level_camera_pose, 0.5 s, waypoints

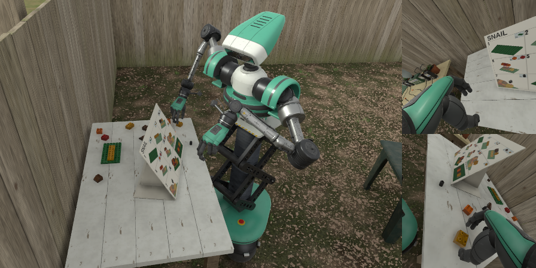R -82 957 1592, -1 100 -1, -49 -1 -87, 53, tips 15 13 124, 24 80 125, 6 81 125, -10 40 66, -22 39 60. L 72 736 965, 0 100 0, 77 0 63, 53, tips 15 -13 124, 24 -81 126, 6 -81 125, -10 -40 66, -21 -39 60. Base. Camera 1001, 3 55 83, 100 -5 0
R480739648499600499451499413053t500500500i500500500m500500500r500500500l500500500 L518684491500600500577500563053t500500500i500500500m500500500r500500500l500500500 B500500500

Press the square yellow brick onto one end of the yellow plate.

R480740648499600499451499413053
